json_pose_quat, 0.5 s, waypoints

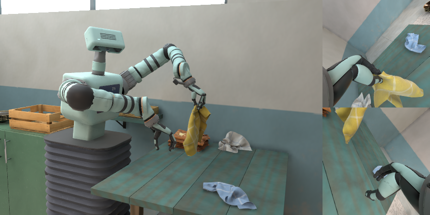R 462 -138 952, 0 0 -100, 92 40 0, 40, tips 13 13 104, 18 66 105, 4 66 105. L 528 124 1091, 0 0 -100, -100 1 0, 0, tips 10 -31 105, 18 -40 105, 3 -40 106. Base. Camera 919 -1264 1324, -38 91 -16, 92 39 3
{"right": {"position": [0.462, -0.138, 0.952], "rotation": [0.002, 0.547, 0.837, 0.000], "gripper": 0.040, "thumb": [0.013, 0.013, 0.104], "index": [0.018, 0.066, 0.105], "middle": [0.004, 0.066, 0.105]}, "left": {"position": [0.528, 0.124, 1.091], "rotation": [0.001, -0.702, 0.712, -0.002], "gripper": 0.000, "thumb": [0.010, -0.031, 0.105], "index": [0.018, -0.040, 0.105], "middle": [0.003, -0.040, 0.106]}, "base": [0.000, 0.000, 0.000]}

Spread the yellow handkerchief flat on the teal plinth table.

{"right": {"position": [0.462, -0.137, 0.952], "index": [0.018, 0.065, 0.106], "middle": [0.004, 0.065, 0.105]}, "left": {"position": [0.525, 0.119, 1.094], "rotation": [-0.001, -0.700, 0.714, -0.001], "thumb": [0.019, -0.072, 0.080], "index": [0.013, -0.014, 0.088], "middle": [0.005, -0.025, 0.096]}}
